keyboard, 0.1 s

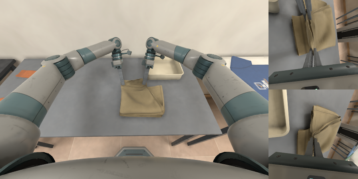R 70 587 474, -18 83 -53, 1 -53 -84, 5. L -80 587 471, 17 83 -53, 1 -54 -84, 6. Base. Head 0 54. Camera 1470, 0 82 58, 100 0 0

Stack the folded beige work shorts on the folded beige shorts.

R> f1 w1 k1 x2 L> f2 w1 k1 x1
